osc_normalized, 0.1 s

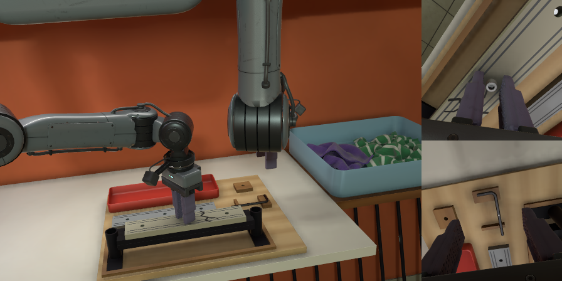R 325 -341 163, 0 0 -100, -100 0 0, 72. L 197 -102 105, 0 -1 -100, 88 48 0, 22. Base. Camera -605 -45 590, 92 -15 -36, -18 -98 -6

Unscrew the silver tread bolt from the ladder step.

[0.000, 0.000, 0.000, 0.000, 0.000, 0.000, -0.53, 0.002, -0.003, 0.003, -0.002, -0.002, -0.316, 0.54, 0.000, 0.000, 0.000]
